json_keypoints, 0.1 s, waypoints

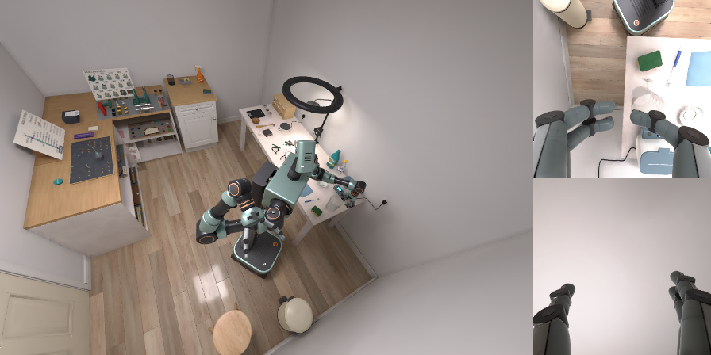R 105 -430 1647, 79 -46 -39, 52 85 5, 126, tips 0 -75 146, 12 74 147, -12 74 147. L 476 406 1077, 0 -1 -100, -82 57 0, 18, tips 0 18 130, 12 -17 131, -12 -17 131. Base. Camera 133 -678 2374, -19 58 -80, 87 48 14
{"right": {"points": [10.1, -374.3, 1694.6, 67.1, -492.1, 1643.4, 143.5, -367.8, 1651.0], "thumb": [0.0, -74.9, 145.6], "index": [11.5, 73.6, 146.7], "middle": [-11.5, 73.6, 146.7]}, "left": {"points": [476.0, 406.2, 1197.4, 459.9, 416.5, 1077.4, 491.2, 394.7, 1077.4], "thumb": [0.0, 18.4, 129.7], "index": [11.5, -16.7, 130.9], "middle": [-11.5, -17.0, 130.9]}, "base": [0.0, 0.0, 0.000]}

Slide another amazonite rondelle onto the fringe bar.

{"right": {"points": [7.5, -375.1, 1694.4, 64.6, -492.8, 1643.3, 141.0, -368.5, 1651.1]}, "left": {"points": [475.0, 406.2, 1197.9, 459.4, 416.3, 1077.9, 490.1, 395.0, 1077.9], "thumb": [0.0, 18.3, 129.8], "index": [11.5, -16.6, 130.9], "middle": [-11.5, -16.5, 130.9]}, "base": [30.7, 3.8, 0.079]}
